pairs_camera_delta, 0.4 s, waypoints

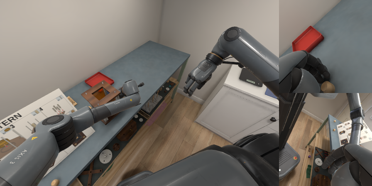R 263 -16 537, -1 66 75, -86 38 -33, 54, tips 17 11 123, 27 82 125, 6 82 125, -13 40 67. L -107 34 787, 0 65 76, 71 53 -46, 40, tips 17 -18 123, 26 -75 125, 6 -75 124, -13 -40 67. Base. Camera 641, 0 -65 -76

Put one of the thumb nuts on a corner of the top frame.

R: position x=+0 y=+0 z=+0 grip=+1 thumb thumb_x=+0 thumb_y=+0 thumb_z=+0 index index_x=+0 index_y=+0 index_z=+0 middle middle_x=+0 middle_y=-1 middle_z=+0 ring ring_x=+0 ring_y=+0 ring_z=+0 | L: position x=+0 y=+0 z=+0 grip=-10 thumb thumb_x=+0 thumb_y=-5 thumb_z=+0 index index_x=-1 index_y=+6 index_z=+0 middle middle_x=+0 middle_y=+5 middle_z=+0 ring ring_x=+0 ring_y=+0 ring_z=+0
